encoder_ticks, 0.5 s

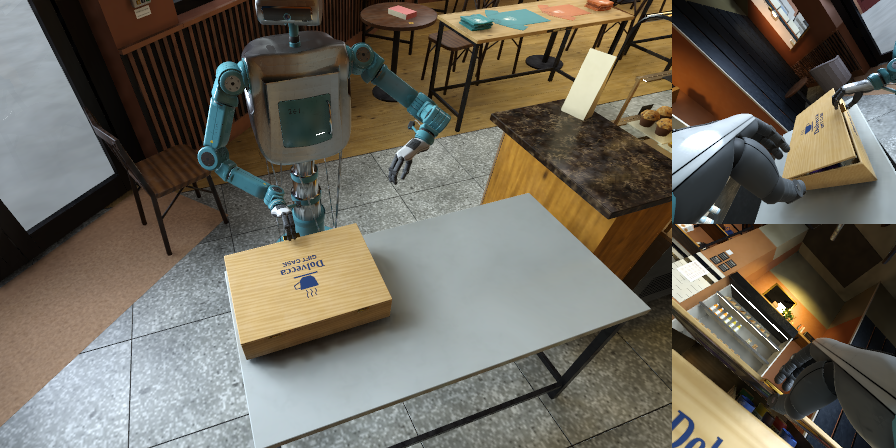R joints 8 29 -54 91 -90 -55 118, 474 -165 139, 86 0 -52, 52 0 86, 16, tips 16 31 124, 21 62 125, 4 62 125. L joints 42 45 -24 97 88 -69 -36, 508 209 332, 14 -27 -95, -45 84 -31, 45, tips 15 -17 124, 21 -77 125, 4 -77 125. Torso joints 420. Base. Camera 1446 -306 1162, -68 21 -70, 31 95 -2
2138,2378,1431,3083,1021,1425,3395,16,16,31,124,21,62,125,4,62,125,2529,2556,1770,3156,3054,1259,1640,45,15,-17,124,21,-77,125,4,-77,125,420,0,0,2048

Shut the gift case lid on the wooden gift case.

2154,2345,1396,2964,929,1372,3510,13,14,34,124,21,61,125,4,63,126,2528,2556,1770,3156,3054,1259,1640,45,15,-17,124,21,-77,125,4,-77,125,420,0,0,2048
